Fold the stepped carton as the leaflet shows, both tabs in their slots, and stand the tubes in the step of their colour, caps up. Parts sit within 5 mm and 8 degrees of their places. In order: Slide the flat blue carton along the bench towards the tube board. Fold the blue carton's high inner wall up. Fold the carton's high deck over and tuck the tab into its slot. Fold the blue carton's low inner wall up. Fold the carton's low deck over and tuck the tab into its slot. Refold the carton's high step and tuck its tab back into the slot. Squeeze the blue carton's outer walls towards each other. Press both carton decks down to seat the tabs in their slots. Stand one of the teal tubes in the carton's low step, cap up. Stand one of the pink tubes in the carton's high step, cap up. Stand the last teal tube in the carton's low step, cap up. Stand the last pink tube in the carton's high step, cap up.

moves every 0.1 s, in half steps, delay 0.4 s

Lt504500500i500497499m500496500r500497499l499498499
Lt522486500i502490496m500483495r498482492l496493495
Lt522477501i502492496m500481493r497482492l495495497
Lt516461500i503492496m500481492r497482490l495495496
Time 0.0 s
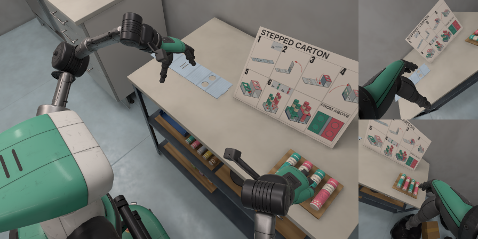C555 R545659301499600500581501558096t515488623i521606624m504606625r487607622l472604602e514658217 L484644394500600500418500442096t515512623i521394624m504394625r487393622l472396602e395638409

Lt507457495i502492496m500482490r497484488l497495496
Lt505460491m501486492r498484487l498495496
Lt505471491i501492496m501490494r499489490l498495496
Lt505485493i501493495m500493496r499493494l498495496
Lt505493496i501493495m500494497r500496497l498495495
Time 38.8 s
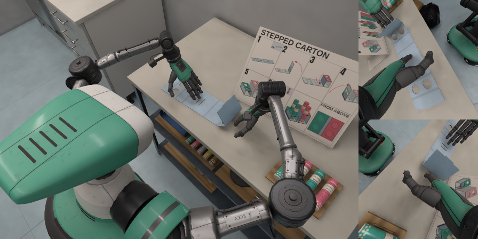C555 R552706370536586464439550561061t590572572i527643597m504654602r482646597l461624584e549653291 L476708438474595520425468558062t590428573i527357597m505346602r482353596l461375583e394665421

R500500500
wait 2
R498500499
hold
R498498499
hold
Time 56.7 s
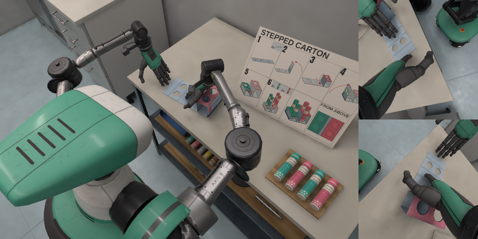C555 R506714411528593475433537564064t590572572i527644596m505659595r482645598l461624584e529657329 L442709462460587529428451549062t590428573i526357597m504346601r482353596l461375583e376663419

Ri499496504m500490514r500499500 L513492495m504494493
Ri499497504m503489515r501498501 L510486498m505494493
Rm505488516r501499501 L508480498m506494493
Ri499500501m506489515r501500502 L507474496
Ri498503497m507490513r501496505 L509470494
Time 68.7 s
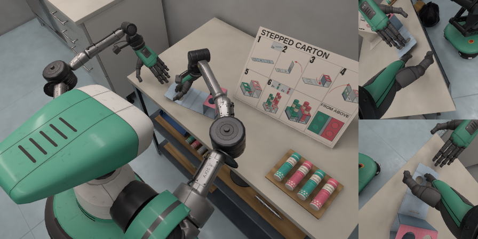C555 R496707417530592473432540561059t590572572i527643596m508648607r482645598l461624584e519654336 L441710461479597515420474555062t590428573i526357597m504346601r482353596l461375583e370665418

hold
Rm500500501
R500500498 L500500498
L499500496
Lm500499498
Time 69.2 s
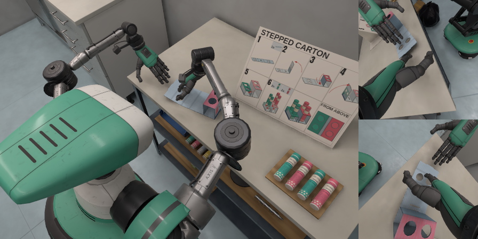C555 R499705415530591473432541561061t590572572i527643596m505654601r482645598l461624584e521653334 L441710461479597515420474555062t590428573i526357597m504346601r482353596l461375583e370665418

hold
hold
R511502495500488500500 L502518465494488491500m500497496
R519504493500478500500 L503536436488478482500
R515510494500482500500 L501546442484480477500
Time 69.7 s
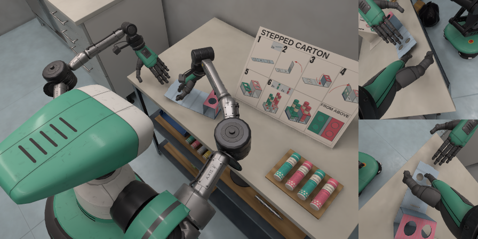C555 R499705415530591473432541561061t590572572i527643596m505654602r482645598l461624584e522653334 L441710461479597515420474555062t590428573i526357597m504346602r482353596l461375583e370665417

R503514497 L502544473486492477500
R500520500 L504532493490498484500
R499518502 L507516496
R500514502 L507504496
R498510500 L507502494m500495494
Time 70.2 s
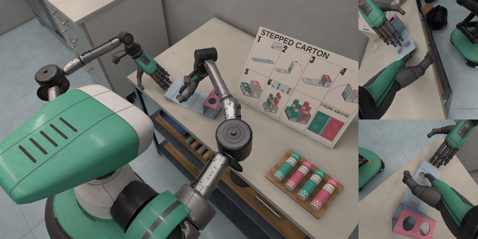C555 R501706414533591476426540554061t590572572i527643596m505654602r482645598l461624584e522654334 L442716452487599508413485547062t590428573i526357597m504346602r482353596l461375583e362667414

R498512500 Lm500494492
R496514501 L503500497m500495493
R498518500 L505500497m500498496
R498522500m499502497 L507498496
R500532498m498504494 L509498496m500498497
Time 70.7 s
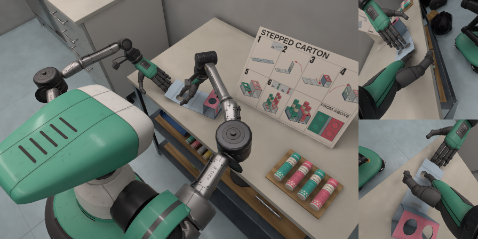C555 R501710414533591476426541554061t590572572i527643596m505654602r482645598l461624584e522655334 L443720450494600503412493547062t590428573i526357597m504344600r482353596l461375583e360669413

R501538498m497504494 L509498496m501501500
R501532498m497501497 Lm501502502
Rm498495506 Lm502502503
Rm499490512 Lm503499501
Rm500495508
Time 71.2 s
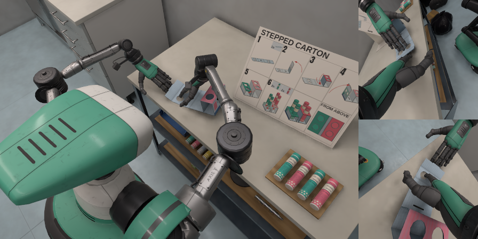C555 R501713415531592478426538555062t590572572i527643596m505655600r482645598l461624584e523657333 L444721450494600503412493547062t590428573i526357597m504345600r482353596l461375583e361669413

Rm501495508 Lm503497497
Rm501495508 Lm503496495r500497496
Rm501494509 L506500499m503495492r500495493
Rm500489513 L514494499503502503500m503495492r500495493
Rm499487514 L520484497506504507500m501495492r500495493
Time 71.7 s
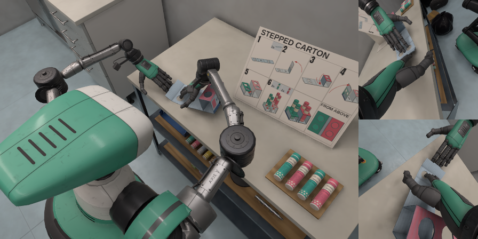C555 R501715415529594480425535556063t590572572i527643596m504657596r482645598l461624584e525659332 L445720450495600503412494546061t590428573i526357597m504348604r482354596l461375583e361669413

L520474497507504511500m498494492r499495492
Rm498488513 L516466496508502515500m495495492
Rm498486513 L516454496513502521500m493495492r499496492
Rm499486514 L518444496517500529500m492495492r499496492e539476515
L521442493518500531500m494495492e547470518
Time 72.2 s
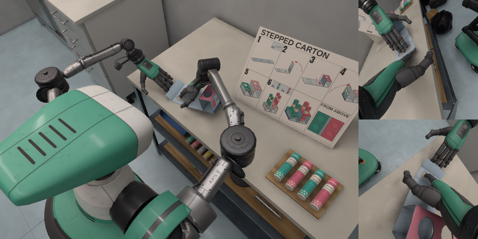C555 R501714415528594481425534556063t590572572i527643596m505656599r482645598l461624584e525659332 L446719449492600505412491547062t590428573i526357597m507345600r482352594l461375583e362669414

Rm500485514 L526446490518500531500m498495492
Rm501485514 L530456487517500527500m503495492r500495492
L531464484513500521500m508495492r501495492
Rm502487513 L526480488m512495492r501496493
L520494489m513495492r501499499
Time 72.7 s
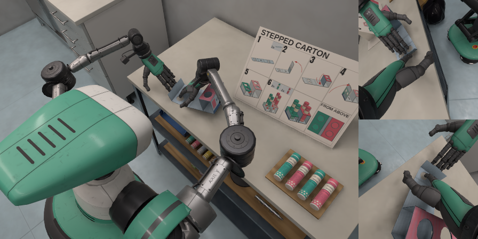C555 R501714415528594481424534556062t590572572i527643596m504654601r482645598l461624584e525658332 L448709448471594516417467545062t590428573i526357597m500345600r481350592l461375583e370664418

Rm502488512 L515502492m510495492r501505507
Rm501487513 L513504493500502500500m504495492r500508512
Lm495495492r500507509
Lm487496493
Rm500486513 Lm485500498
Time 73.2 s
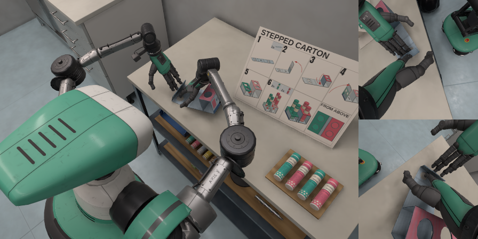C555 R501714415528594481424534556062t590572572i527643596m505654601r482645598l461624584e525659332 L453702446456587524424450541062t590428573i526357597m509345600r482346585l461375583e380661420

Rm500486514 Lm485504503
Lm488507508
R503522495m500487513 L503502503m496506508
Rm500486514 Lm507505508
Lm515503505r501500500
